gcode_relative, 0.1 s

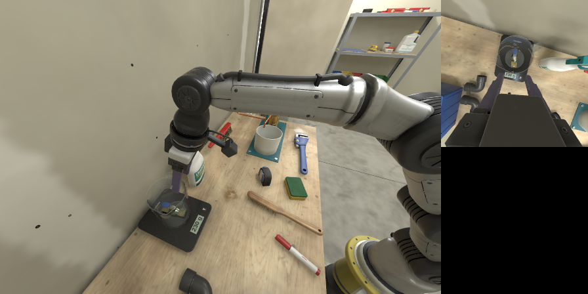R 331 483 248, 16 23 -96, 83 -56 0, 48. Camera 79 470 555, 71 -26 -65, -35 -94 0

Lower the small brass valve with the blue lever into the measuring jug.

G91 G1 X-3.5 Y-4.7 Z3.1 A0.0 B0.0 C0.0 S78.5
